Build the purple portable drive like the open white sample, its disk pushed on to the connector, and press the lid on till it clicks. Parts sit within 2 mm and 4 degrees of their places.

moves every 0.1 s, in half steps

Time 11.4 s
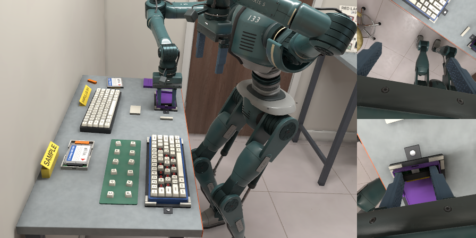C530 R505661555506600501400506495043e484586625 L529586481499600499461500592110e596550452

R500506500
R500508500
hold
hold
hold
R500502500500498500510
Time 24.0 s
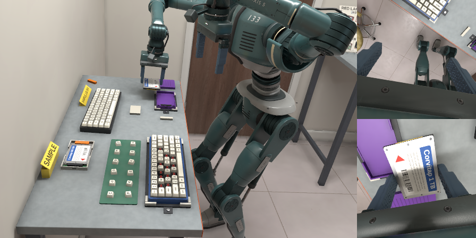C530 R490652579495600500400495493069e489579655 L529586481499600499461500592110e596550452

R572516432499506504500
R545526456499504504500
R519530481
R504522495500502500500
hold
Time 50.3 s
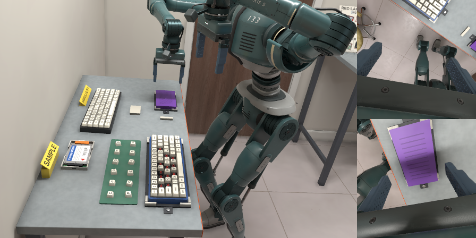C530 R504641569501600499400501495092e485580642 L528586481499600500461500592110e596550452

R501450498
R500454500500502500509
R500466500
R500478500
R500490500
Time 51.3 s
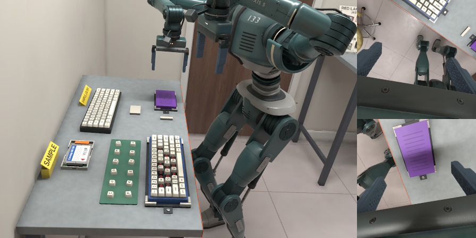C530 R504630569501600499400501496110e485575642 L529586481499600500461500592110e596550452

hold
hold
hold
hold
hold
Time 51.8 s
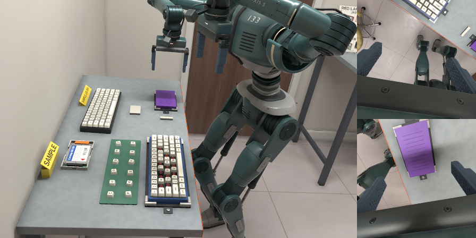C530 R504630569501600499400501496110e485575642 L529586481499600500461500592110e596550452

done
